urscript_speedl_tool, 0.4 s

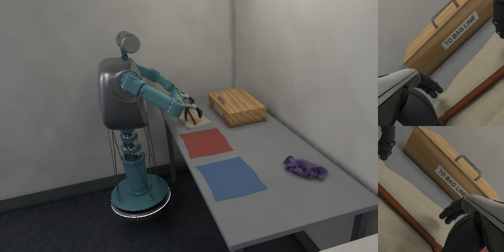R -49 923 1996, 5 100 2, 96 -5 27, 85, tips 15 -3 124, 21 97 125, 4 97 125. L -97 918 2181, 6 100 2, -96 6 -28, 85, tips 15 4 125, 21 -96 126, 4 -97 125. Base. Camera 963, -4 44 90, 100 8 0

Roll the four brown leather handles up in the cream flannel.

speedl(in_tool([0.001, -0.032, 0.001, 0.05, -0.01, 0.00]), a=5) # right
rq_move(28) # right
set_thumb([0.000, 0.000, 0.000]) # right
set_index([0.000, 0.000, 0.000]) # right
set_middle([0.000, 0.000, 0.000]) # right
speedl(in_tool([0.000, 0.038, -0.001, -0.04, 0.00, 0.00]), a=5) # left
rq_move(28) # left
set_thumb([0.000, 0.000, 0.000]) # left
set_index([0.000, 0.000, 0.000]) # left
set_middle([0.000, 0.000, 0.000]) # left
set_base([0.000, 0.000, 0.000])
